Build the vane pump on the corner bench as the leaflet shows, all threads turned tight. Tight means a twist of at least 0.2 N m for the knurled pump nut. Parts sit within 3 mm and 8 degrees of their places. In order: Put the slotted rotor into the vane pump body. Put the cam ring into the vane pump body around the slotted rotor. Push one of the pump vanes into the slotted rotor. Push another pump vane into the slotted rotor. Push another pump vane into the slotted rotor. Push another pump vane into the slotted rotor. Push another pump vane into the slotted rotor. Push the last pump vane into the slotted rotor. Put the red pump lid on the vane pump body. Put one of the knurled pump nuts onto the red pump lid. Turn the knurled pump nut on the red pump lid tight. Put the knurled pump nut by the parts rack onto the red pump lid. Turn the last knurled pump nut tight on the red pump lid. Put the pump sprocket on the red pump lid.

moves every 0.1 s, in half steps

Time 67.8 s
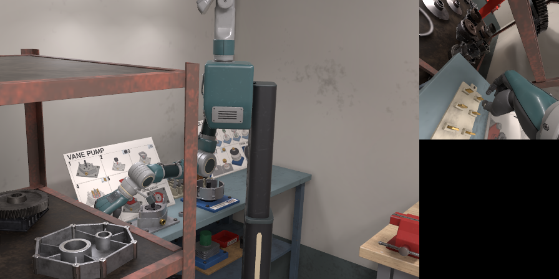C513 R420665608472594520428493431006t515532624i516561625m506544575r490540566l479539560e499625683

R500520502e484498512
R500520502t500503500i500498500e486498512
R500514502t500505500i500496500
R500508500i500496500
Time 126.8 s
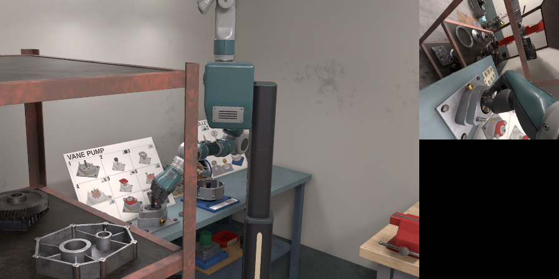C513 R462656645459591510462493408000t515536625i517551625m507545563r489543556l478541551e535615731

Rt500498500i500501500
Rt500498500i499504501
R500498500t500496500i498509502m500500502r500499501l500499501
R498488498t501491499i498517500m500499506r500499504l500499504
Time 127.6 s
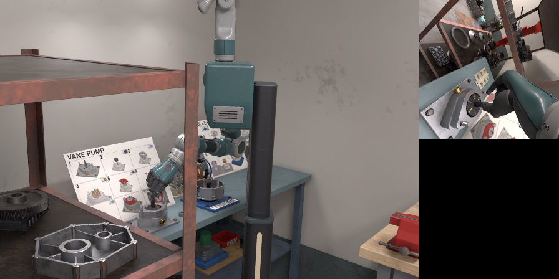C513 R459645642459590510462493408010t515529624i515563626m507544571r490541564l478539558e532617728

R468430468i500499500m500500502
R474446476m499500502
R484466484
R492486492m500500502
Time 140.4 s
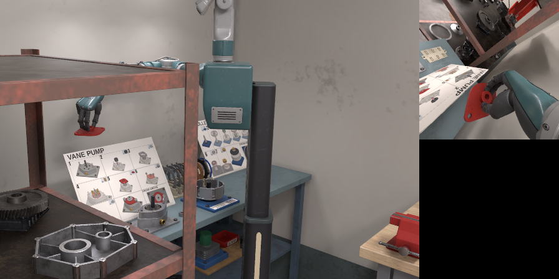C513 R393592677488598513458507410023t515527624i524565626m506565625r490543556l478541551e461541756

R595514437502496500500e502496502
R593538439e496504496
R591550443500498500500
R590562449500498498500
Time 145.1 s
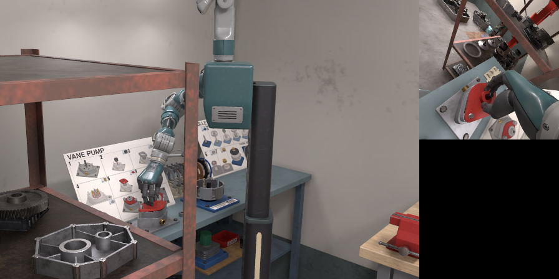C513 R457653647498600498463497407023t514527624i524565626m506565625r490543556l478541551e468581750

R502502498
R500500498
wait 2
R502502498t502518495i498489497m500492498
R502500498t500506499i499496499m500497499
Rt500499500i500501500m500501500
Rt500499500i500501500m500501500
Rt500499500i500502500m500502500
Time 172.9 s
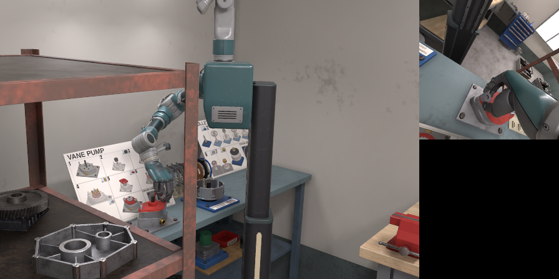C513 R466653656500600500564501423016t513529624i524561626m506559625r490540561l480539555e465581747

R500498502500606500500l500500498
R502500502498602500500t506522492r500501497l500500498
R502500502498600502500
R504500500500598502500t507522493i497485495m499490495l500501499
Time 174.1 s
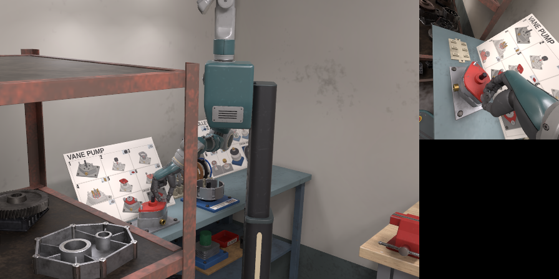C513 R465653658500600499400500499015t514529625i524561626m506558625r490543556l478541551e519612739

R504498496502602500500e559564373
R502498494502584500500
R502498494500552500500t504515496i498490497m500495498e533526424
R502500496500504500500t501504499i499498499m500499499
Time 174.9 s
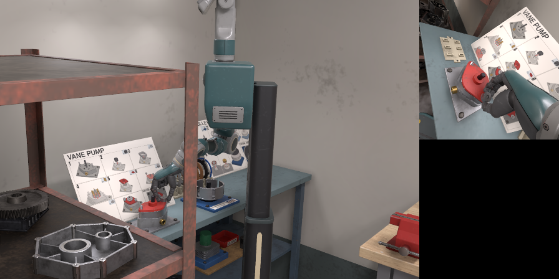C513 R465653658500600500400500492021t514527625i525564626m505562625r490543556l478541551e523615734

R502500496500392498500t501495500i500508499m500507500r500499502l500499501
R502500496500392498500i499508499m501510500r500496504l500498505e411412599
R500498498500394498500t501497500m501510500r500499505
R500498498500394498500i499501500m501504500r500499503
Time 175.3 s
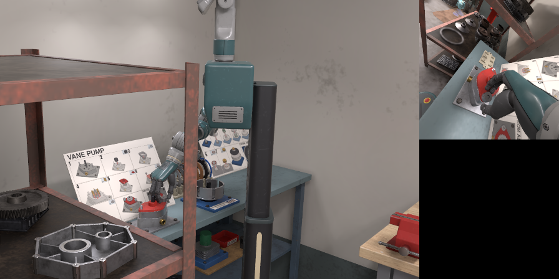C513 R465653657499600501435501424033t515523625i524572625m506570625r490541560l478539555e506599754

R500498498500394498500t500502500i500497500m500498500r500501505l501500502
R506500490498394498500l501500502
R510500484500396498500t500502500
R502500490502396500500r500500502l500500502
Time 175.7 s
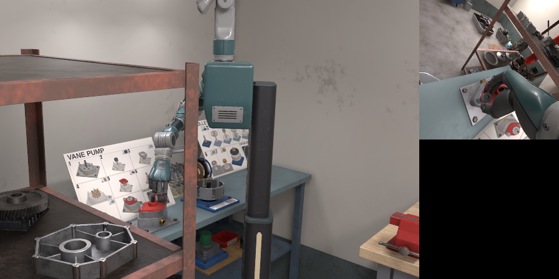C513 R466653657499600501504501400029t515525625i524569625m506568625r490541564l479539557e485585758

R500500496502396498500l500500502
R500500498502394498500r500499501
R502500498502392498500r500499501
R506500496502390498500
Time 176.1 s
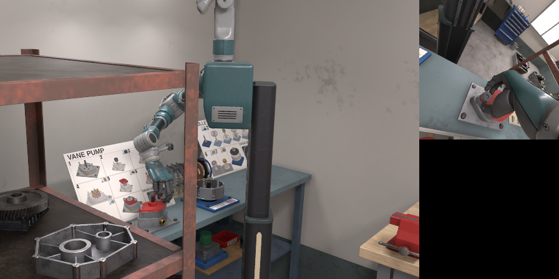C513 R466653657499600500565501424029t515525625i524569625m506568625r490541566l479539559e466581748

R506500496502390498500t500504500i500497500m500498500
R506500496502390498500t500506500i500495500m500496500e425496413
R504500496502396498500t500506500i500495500m500496500
R504498498504432498500t500501499i500495500m500496500
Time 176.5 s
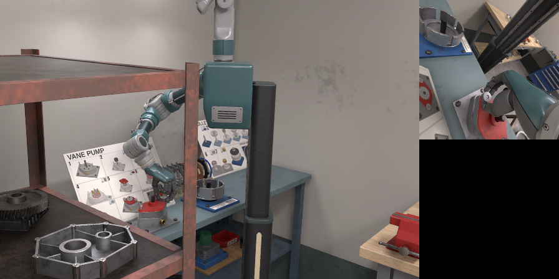C513 R466654656500600499600500497021t515528625i524564626m506565625r490540566l479539559e452580732

R504500498504472500500t500500499i500495500m500496500
Ri500499499m500496500
Ri500500499m500496500
R502500498500506500500m500495500
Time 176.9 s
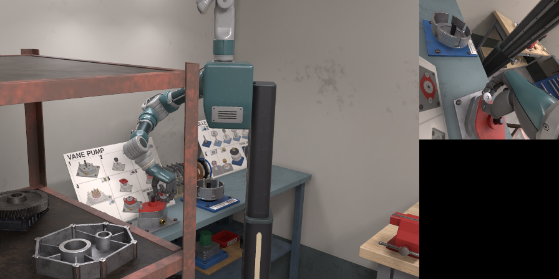C513 R467654657500600500600500502020t515526624i524563625m506561625r490540566l479539559e450580729

R500500496500544500500t500505499i499497500m500499499
R500500498500584500500t501513497i499493499m500496498r500500498l500500499
R500498500500604502500t502521494i498490497m500493496r500500497l501500497
R500498500498608502500t504521493i498489496m500492496
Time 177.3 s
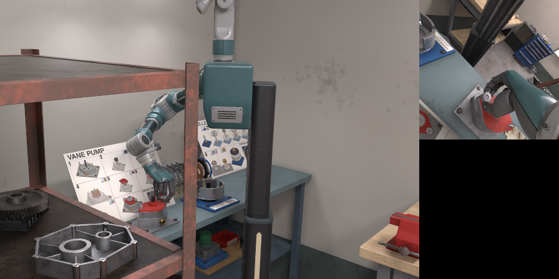C513 R466654656500600501585501447016t513530624i524562625m506560625r490540564l479539557e458581740

R500498500498608502500t505521494i498488496m500490496r500500497e575492579
R502498500498608500500r500500497l501500498
R502498500498604500500m499490496l500500498
R504498502500602500500t506520493r500500497l500500498
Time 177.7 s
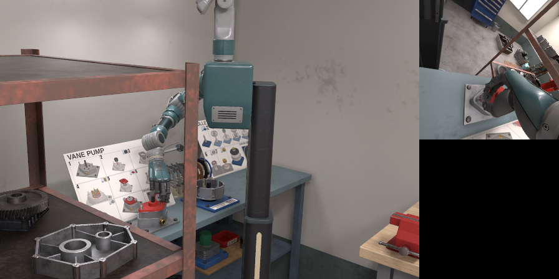C513 R465654657500600500525500403015t513530624i524562625m506559625r490540561l479539555e474581754

R504500502500600500500l500500498
R506500500498598502500i498487496r500501497l500501498
R506500500500600502500
R506500498500604502500
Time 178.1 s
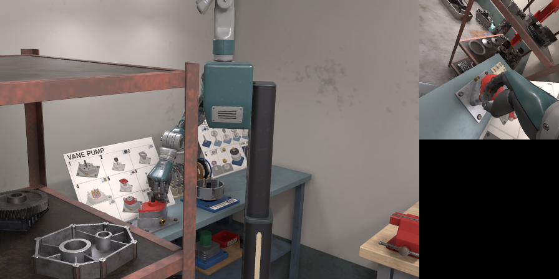C513 R465654657500600500455501411015t514531624i525562626m506559625r491541558l479540553e493589758

R506500498500608502500r499501498l500501499
R506500496500608502500
R506500496500608502500
R504498496500610502500
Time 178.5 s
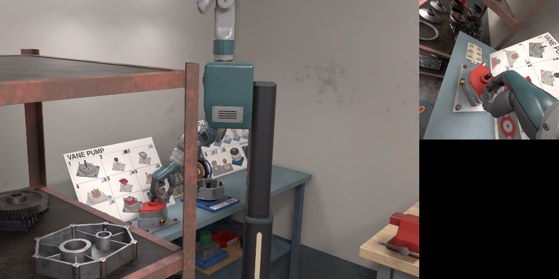C513 R465653658500600500405500468015t514530624i525562626m506559625r490542556l478541552e512605748

R504498494500610502500t506519494r500502499l500501499e579582385
R502498494500610502500
R502498494500596502500
R502498494500576502500m500492497
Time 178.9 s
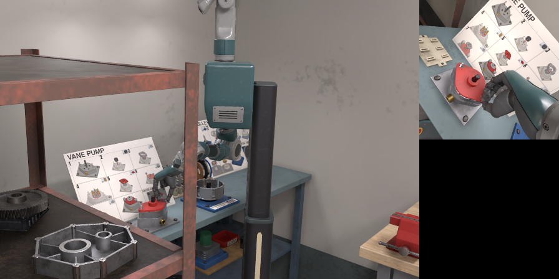C513 R466653658500600500408500539015t514530624i525562626m506558625r490543556l478542551e527620723

R500498494500534500500t503509498i498494498m500496498
R500498494500486500500t500499500i500499500m500500499
R500500494500442500500i500501500m500501500
R500500496500412500500t500499500i500502500m500501500
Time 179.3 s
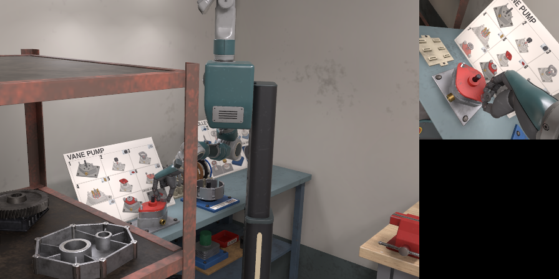C513 R466653658500600500402500522019t513528624i525563626m506560625r490543556l478542551e527620724

R500500496502398498500t500498500i500502500m500502500
R502500496502394498500t500497500i500503500m500503500
R502498496500392498500t501494500i500507499m500510499r500498503l501498502e415414611
R502498498500392498500i499506499m501511499r500496504l500499503
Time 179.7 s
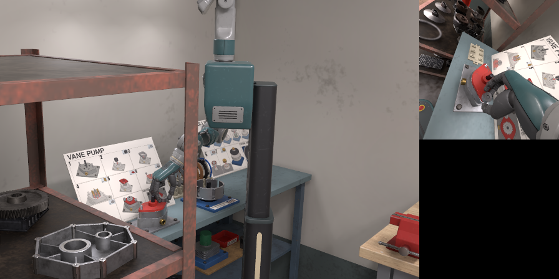C513 R466653657500600501410500456026t513525624i525567626m506565625r490543556l478542551e513606747

R500498500500394498500t501498500m501508500r500499505l501498506
R498500498500394498500t501502500i499500500m501502501r500499508l501498507
R502500496498396498500t501504500m501501501
R510500488498396496500t501510498i499496499m502499499r500500503l500500502
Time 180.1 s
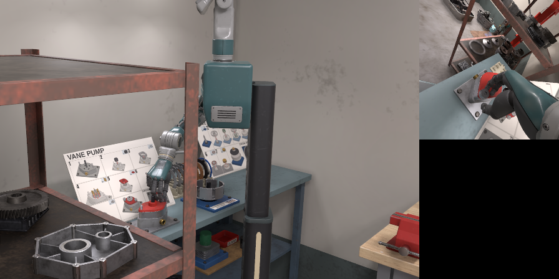C513 R465653658500600500474499403029t515525624i524571625m505568625r490540565l479539559e494589759

R514500482502394498500t502517496i499492498m502499499r500501498l500501498
R500498490502396500500t502520494i499490498m500492497r500500497l501500497
R500500496502394498500m500493498r500500497l501501497
R500500494500392498500t498495501i501505502m500503502r500500502l500500502
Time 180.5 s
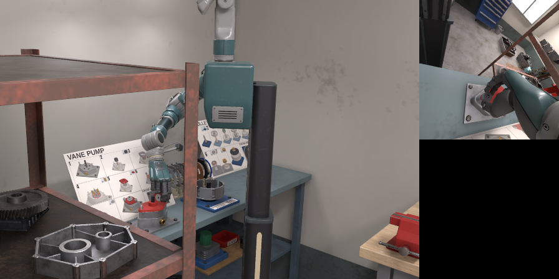C513 R466654657499600500548501412018t517532623i523565624m506564623r490540562l479540556e473581754

R504500492502390498500t497492502m501505503r500500502l500500502
R506500492502390498500t496491502i501505502m501506503l500499503
R506500494502390498500t499498501i500501500m500497501r500500502e423498417
R504500498502390500500t500501500m500495500l500500501
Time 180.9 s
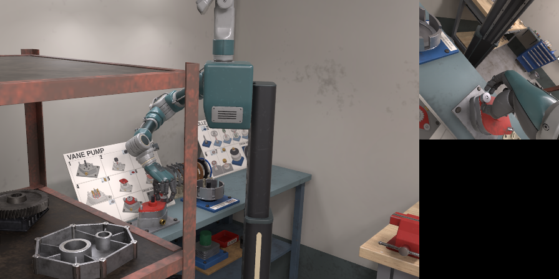C513 R466654656500600499596500471029t514524625i524569626m506567626r490540565l479539559e457581739

R502498500504410500500t501503499m500494499
R502500500504450500500m500494500
R502500500t500501500m500494500
Rt500499500m500495500
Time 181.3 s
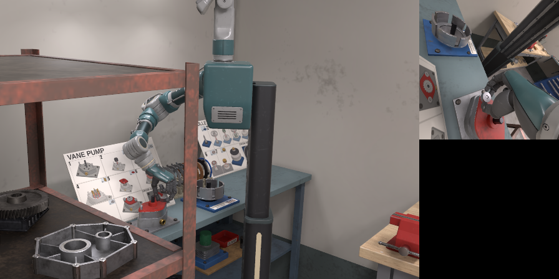C513 R467653657500600500600500503023t515526624i523568625m506560626r490541566l479539560e450581729

Rt500501500i500499500m500498499
Rt501507498i500497499m500497498r500500499l500500499
Rt501510498i500495499m499496497r500500497l501500497
Rm499495498
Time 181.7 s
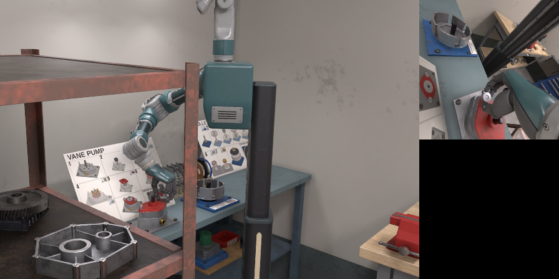C513 R466654657500600500600500502019t515528624i523565624m506560625r490541564l479539558e450581729

R502500498500506500500m500494498r500500497
R502498498500540500500i500498500r500500497l501500497
R502498498500580500500t500510498i499497500m500492497
R500500500498602502500t500509498i499498500m499493497r500500497e563498583
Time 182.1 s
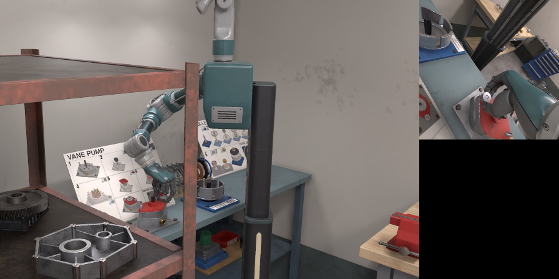C513 R466653656500600501594500465018t515528624i523563625m507560626r490540561l480539555e455581735

R500500500498608502500t501511497i499497499m499492496r500500497l500500498
R500500500498608500500t502513496m499491496l500500498
R500500500498608500500t502515495i500495498m500490495r500501497l500501498
R500498500500604502500t502517495i500494498m500489495
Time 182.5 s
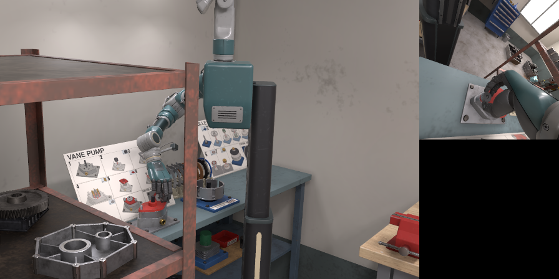C513 R466654657500600500543500410017t515530624i523563624m506560625r491541558l479540552e470581751

R502498500500600502500t502518495i499493498m500488495l500501499
R504498500498598502500m499487494r499501499l500501499
R504498500498598502500
R504500500500600502500r499501499l500501499
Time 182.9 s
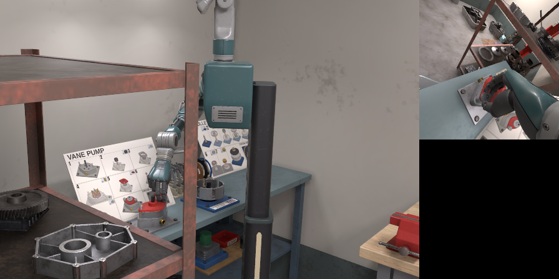C513 R465653657500600500474500403017t515530624i523563625m506560626r490542556l479541551e487585758

R504500498500604502500
R504500498500608502500
R504500498500608502500
R504500496500608502500
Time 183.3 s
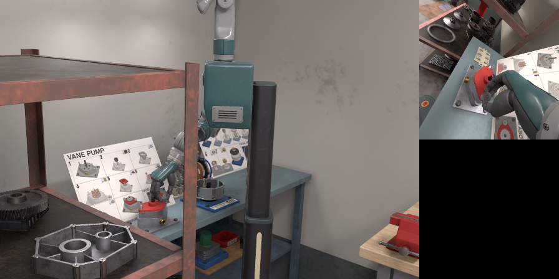C513 R465653657501600500414500449017t515530624i523563625m506560626r490542556l478541551e507600752

R502500496500610502500e585588407
R502500496500610502500
R502498496500610502500e569574373
R502498496502598502500
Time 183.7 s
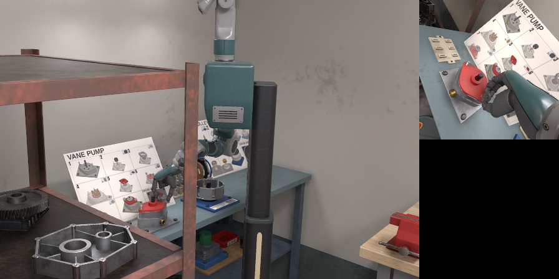C513 R466653658500600499403500524017t515530624i523563625m506560625r490542556l478541551e523617730

R502498496502578502500
Rt501509498i500496499m500494498e529518442
R500498496502490500500t500499500i500499500m500499500
R500500496502446500500i500501500m500501500
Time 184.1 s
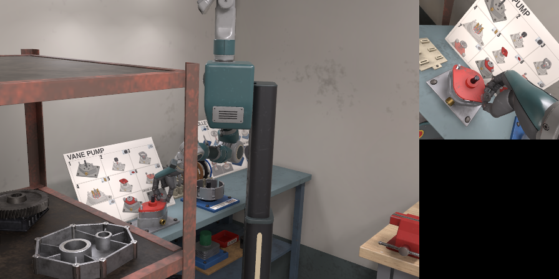C513 R466653658500600501408500538019t515528624i523564625m506561626r490542556l478541551e529622718

R500500498500414500500t500499500i500502500m500501500
R500500498500398498500t500498500i500503500m500502499e439438627
R500500498500394498500t500498500i500503500m500503499
R500500496500394498500t500495500i500506500m500509499r500500503l500500502
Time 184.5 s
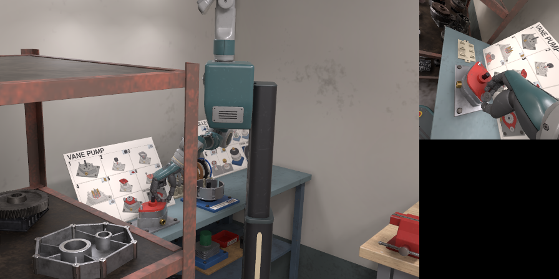C513 R466653658500600501406500467024t515526624i523567625m506564625r490542556l478541551e518610742

R502498496500392498500t500497500i500504500r500499503l500499503e411410593
R502498498500392498500i500502500m501505500r500498507l501498506
R498500500500394498500t500499500l500499504
R498498498498396498500t500502500i500501500r500499506l501499506
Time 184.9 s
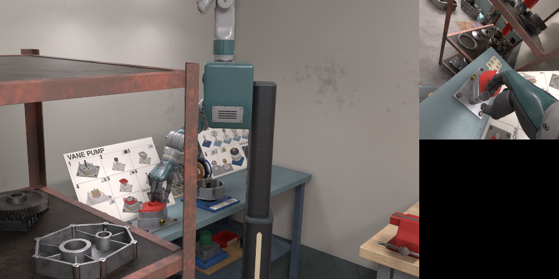C513 R465653658500600501455501411029t515524624i523570625m505566624r490540563l478540556e499593757

R506500488498398498500t501508499i500499500m502501500r500500503l501499503
R502500488502400500500t501515497i500495499m500497499r500501499l501500500
R500500494502398500500t502521494i499491498m499491497r500500497l501500497
R500498496500396498500t500496501i500500501m500500501r500500499l500500499
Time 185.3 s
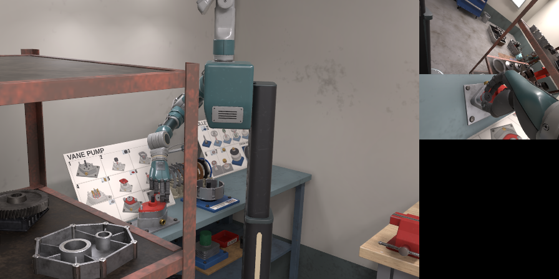C513 R466654657499600501527501404018t517532623i523565624m506564623r490540563l479539557e479582756

R500498494500394498500t498494501i500503502r500500502l500500502
R502498492502392498500t497492501m501505502r500500502l500500502
R504500494502390498500m500502500r500500502l500500502
R506500496502390498500t500505500i500495500m500496500
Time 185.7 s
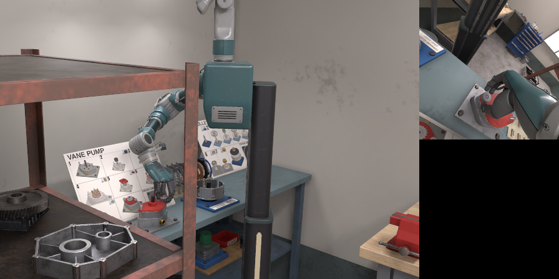C513 R466654657499600500586500449030t515524624i523569626m506569625r490540565l478539559e461581744

R506500498502390498500i500493500r500500501e427496411
R504498498502402500500i500493499m500495500
R502498496502442500500t500500499i500493500m500495500
R504500496502478500500i500498500m500495500
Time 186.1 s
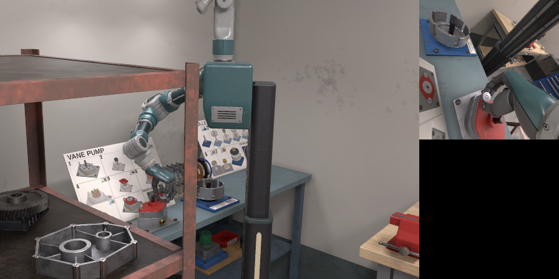C513 R466653656500600499600500500021t516527625i524563626m506563625r490540566l478539559e450580730

Rt499500500m500495500
Ri500499499m500495500
R500500498502514500500t500502500i500496499m500499500
R500500498500552500500t501511498i499492498m500496498r500500499l501500499
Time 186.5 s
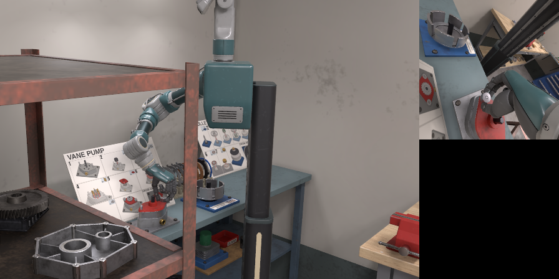C513 R467653656500600500600500495019t515526625i524561626m506559626r490540566l478539559e450580729

R498500498500588500500t502516495i498489497m499493496r500500497l501500497
R498500500500606502500i498490497
R498498500500608502500t503516495i498490496r500500497e571494583
R500498500498608502500t504518495i498488496m500492496r500500497l501500498
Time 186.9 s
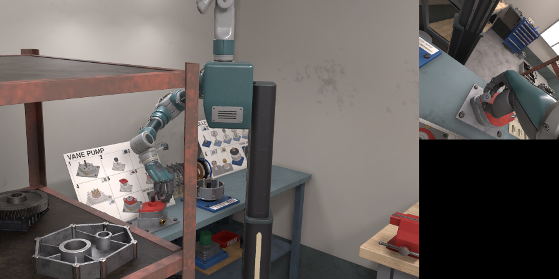C513 R466654656500600501570501428017t514528624i524561626m505559625r490540563l479539557e463581745

R500498500498606502500t504520494i498487495m500491495l501501498
R500498502498604502500r500500497l500500498
R502498502498600500500r500500497l500500498
R504498502498598500500t505519494l500500498
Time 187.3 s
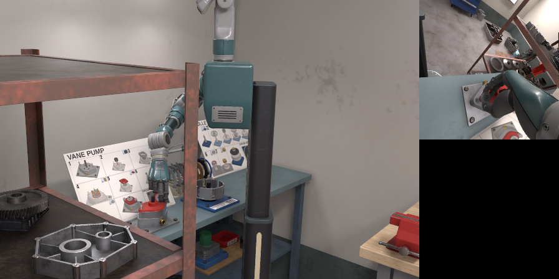C513 R465654657501600500503500400016t514529624i525561626m506559625r490540559l479539554e479582756

R504498500500598502500
R506500500500600502500i497486495m500490495r500501498l500501498
R506500500500604502500
R506500500500608502500
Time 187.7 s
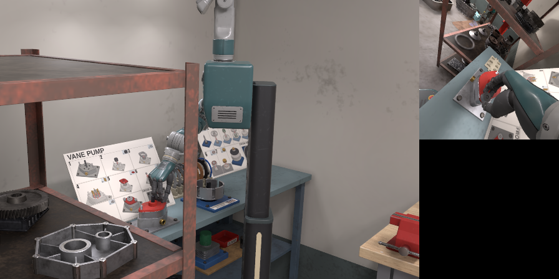C513 R465654657500600500435500424016t514529624i525561626m506559625r490540557l478540552e499593757

R506498498502608502500t505519494r500501499l500501499
R506498498502608502500e585588419
R504498496500610502500
R504498496500610502500t505519494r499502499
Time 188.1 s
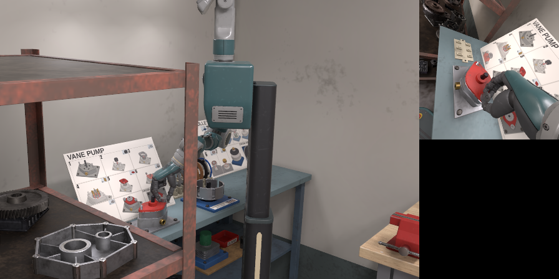C513 R465653658500600500400500492016t514529624i525561626m506559625r490541556l478541551e517611741

R504498496500608502500e565570371
R504498496500592502500
R502498494500568500500t504517495i497488496m499492497
R502498494502524500500t502507499i499495499m500497499e524512458
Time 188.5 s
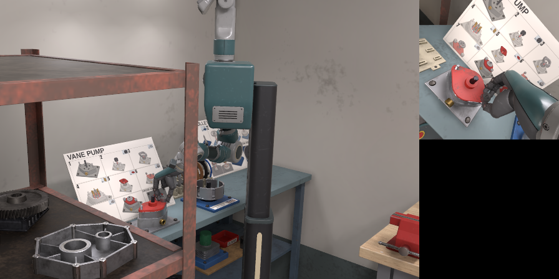C513 R466653658500600500412500547016t515529624i524561626m506559625r490543556l478541551e528621719

R502498494502478500500t500499500i500501500m501500500
R500498496502436500500t500499500m501501500
R500500496500408498500t500498499i500501499m500501499e449452616
R500500496500394498500t500498500i500502500m500502499
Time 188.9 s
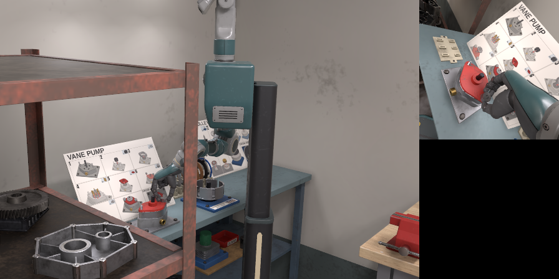C513 R465654658500600500400500500021t514527624i525564626m507561625r490543556l478541551e524617731

R502500496500392498500t500496500i500505500m500505500r500499501
R504500496500394498500t500495501i499508500m500510500r500498503l500499501
R502500496500394498500t501498500r500498506l501498505e409410587
R500500498500392498500i499504499m500505500l500499504
